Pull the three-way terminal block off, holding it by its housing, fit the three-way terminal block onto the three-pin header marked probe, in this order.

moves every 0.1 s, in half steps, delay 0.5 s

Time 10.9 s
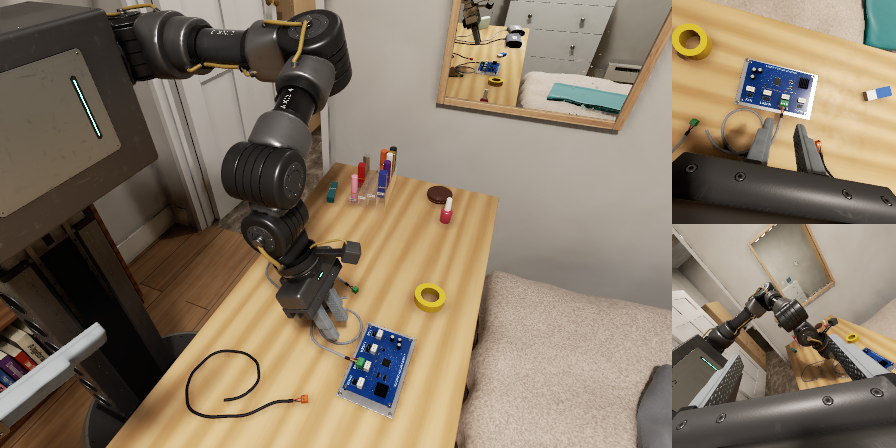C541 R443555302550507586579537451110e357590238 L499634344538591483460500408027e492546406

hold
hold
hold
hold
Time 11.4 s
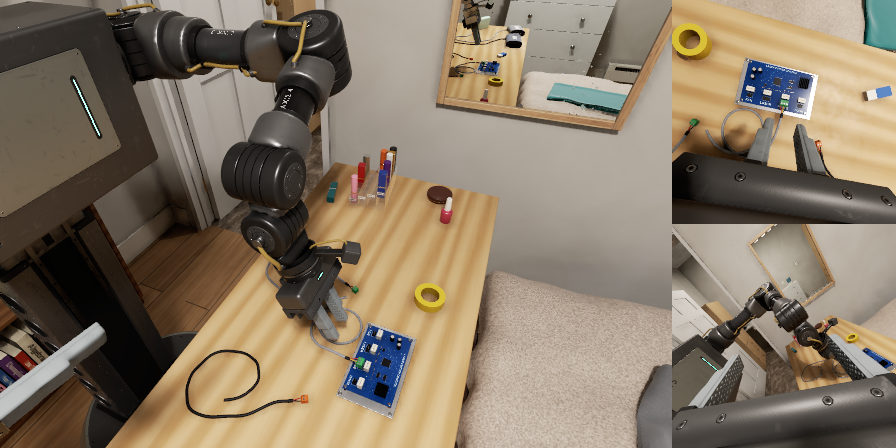C541 R443555302550507586579537451110e357590238 L499634344538591483460500408027e492546406

done
